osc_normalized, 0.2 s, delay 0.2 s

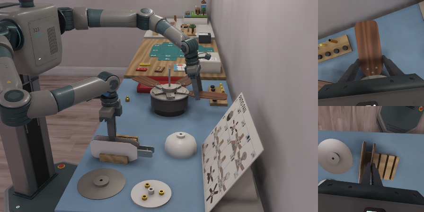R 568 -214 77, 0 0 -100, -15 99 0, 5. L 807 297 109, 22 2 -97, 8 -100 0, 84. Base. Camera 1147 -1209 771, -32 85 -43, 94 35 -1

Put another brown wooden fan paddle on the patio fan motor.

[-0.005, 0.008, 0.228, 0.000, 0.000, 0.000, 1.00, -0.003, -0.001, 0.003, 0.000, 0.000, 0.000, -0.62, 0.000, 0.000, 0.000]
